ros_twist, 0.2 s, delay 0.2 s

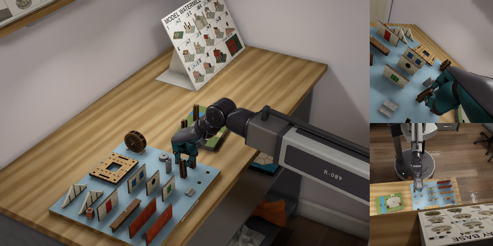R 665 -234 924, 0 0 -100, 96 -29 0, 0, tips 15 38 121, 16 65 122, 7 35 84, -8 31 76, -18 32 68. Base. Camera 336 1049 1954, 20 -80 -56, -97 -24 -2

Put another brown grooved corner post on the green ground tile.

twist: {linear: {x: -0.003, y: -0.005, z: 0.048}, angular: {x: 0.00, y: 0.00, z: 0.00}}
gripper: {position: 0.000}
thumb: {thumb_x: 0.000, thumb_y: 0.000, thumb_z: 0.000}
index: {index_x: 0.000, index_y: 0.000, index_z: 0.000}
middle: {middle_x: 0.000, middle_y: -0.002, middle_z: -0.006}
ring: {ring_x: 0.000, ring_y: -0.001, ring_z: -0.005}
little: {little_x: 0.001, little_y: 0.003, little_z: -0.007}
cmd_vel: {linear: {x: 0.000, y: 0.000}, angular: {z: 0.00}}
